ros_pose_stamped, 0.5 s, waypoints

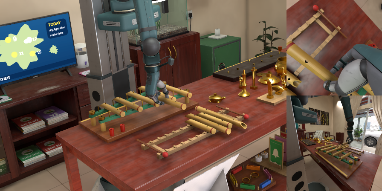R 463 -265 926, 15 58 -80, -20 -78 -60, 9, tips 15 30 124, 16 63 125, 6 45 63. Base. Camera 1426 -1499 1551, -61 70 -36, 77 63 -10
pose: {position: {x: 0.4629, y: -0.2648, z: 0.9261}, orientation: {x: -0.941, y: 0.119, z: -0.043, w: 0.313}}
gripper: {position: 0.0088}
thumb: {thumb_x: 0.0154, thumb_y: 0.0298, thumb_z: 0.1240}
index: {index_x: 0.0162, index_y: 0.0625, index_z: 0.1254}
middle: {middle_x: 0.0063, middle_y: 0.0446, middle_z: 0.0630}
base: {forward: 0.0000, left: 0.0000, turn_left: 0.000}

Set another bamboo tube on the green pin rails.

pose: {position: {x: 0.3324, y: -0.2507, z: 0.9261}, orientation: {x: -0.941, y: 0.116, z: -0.038, w: 0.316}}
gripper: {position: 0.0000}
thumb: {thumb_x: 0.0184, thumb_y: 0.0478, thumb_z: 0.1190}
index: {index_x: 0.0185, index_y: 0.0453, index_z: 0.1195}
middle: {middle_x: 0.0063, middle_y: 0.0446, middle_z: 0.0629}
base: {forward: 0.0000, left: 0.0000, turn_left: -0.001}
